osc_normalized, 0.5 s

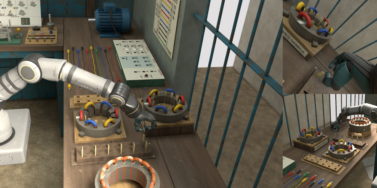R 639 -165 885, 0 0 -100, 100 -1 0, 5, tips 14 26 91, 15 52 92, 5 36 62. Base. Camera 373 -1055 1637, 22 82 -53, 97 -21 7

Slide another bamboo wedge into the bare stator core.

[-0.001, 0.007, -0.190, 0.000, 0.000, 0.000, 1.00, 0.000, 0.040, -0.003, 0.008, -0.046, 0.001, 0.000, 0.000, 0.000, 0.000, 0.000, 0.000]
